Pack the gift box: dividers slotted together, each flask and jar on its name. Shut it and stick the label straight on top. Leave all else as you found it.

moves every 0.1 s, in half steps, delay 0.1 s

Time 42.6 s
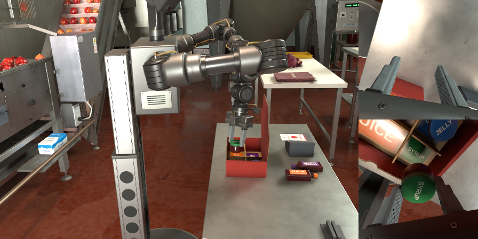C520 R553648567489599491562500421049e573550521 L572635658500600499600500506055e558541713

hold
hold
R502528501500502500500
R504558501e505546505
R502576499e507560506
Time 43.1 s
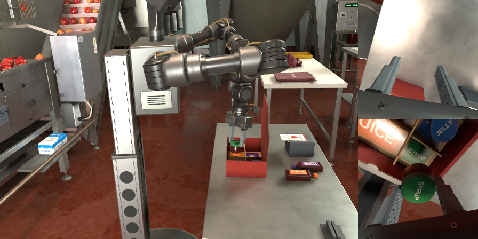C520 R553651567489599491561500421049e573554522 L572635658500600499600500506055e558541713

R502574499e506556508
R501564498
R498558499
R500542500
R500530500
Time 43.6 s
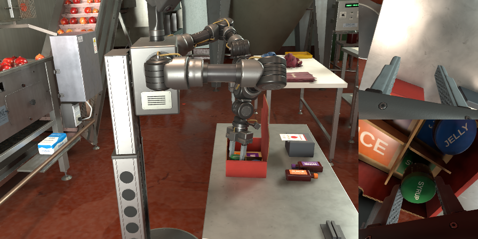C520 R553667567489599491561500420049e574567523 L572635658500600499600500506055e558541713

R500518500
R500510500
hold
R498502499500500500510
R498502499500500500505
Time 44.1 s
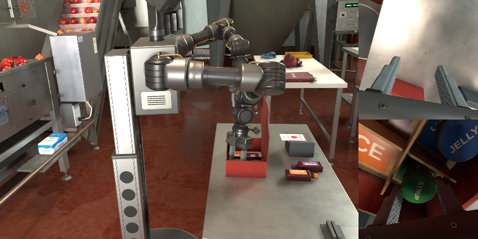C520 R553671567489599492561500420049e574569524 L572635658500600499600500506055e558541713

hold
hold
hold
hold
hold
hold
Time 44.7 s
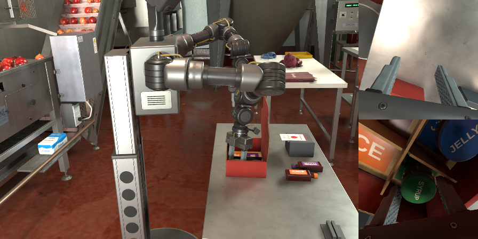C520 R553671567489599492561500420054e574569524 L572635658500600499600500506055e558541713

R500494500
R503472503
R506444502
R506424485505494495500
R503422461513488491495
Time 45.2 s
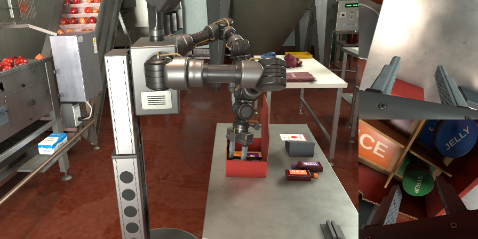C520 R554662566490599492561500421054e574562521 L572635658500600499600500506055e558541713

R501442430519480485500
R502464405524478482489e455470344
R510480391524480480500
R525486391524488482494
R543494400522498488500
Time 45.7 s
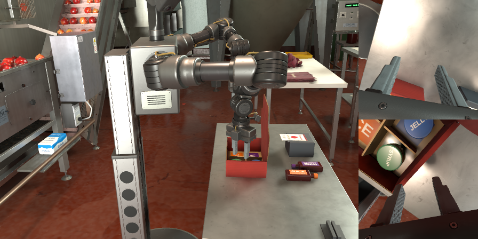C520 R555653547504600508572503431038e565555494 L572635658500600499600500506055e558541713

R562498407521508493495
R581502421519518499500
R592506433515526504497
R603510450512532510500e483506485
R610512465507536512500e517500515
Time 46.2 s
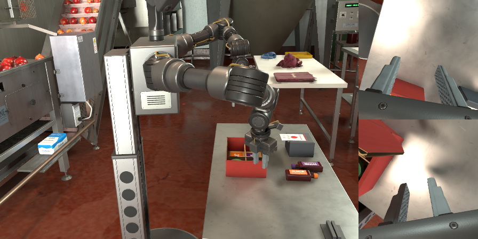C520 R572653527508597523564512424029e542559463 L572635658500600499600500506055e558541713

R613514482502540515500
R613516497498544516500
R610522517491544516500
R605526534488544513500
R602526550484544512500
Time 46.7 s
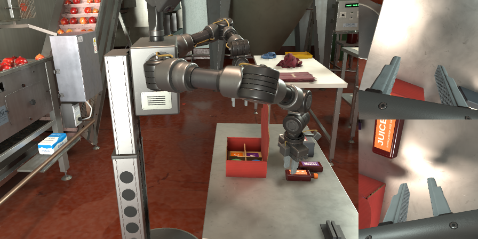C520 R599658524503598520532518407029e552561473 L572635658500600499600500506055e558541713

R598526559481544509500
R594526566479542507500
R587528566478540504500
R580524562482538503500
R570520553485534502500
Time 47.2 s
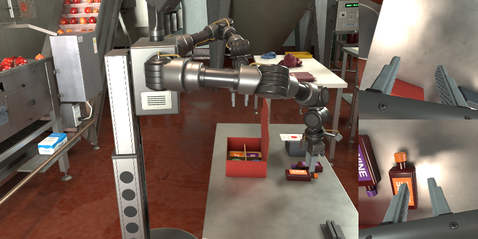C520 R622664538500600505497505400029e570567507 L572635658500600499600500506055e558541712

R545512533492522500500
hold
R502500501
R499500498498500499500
hold
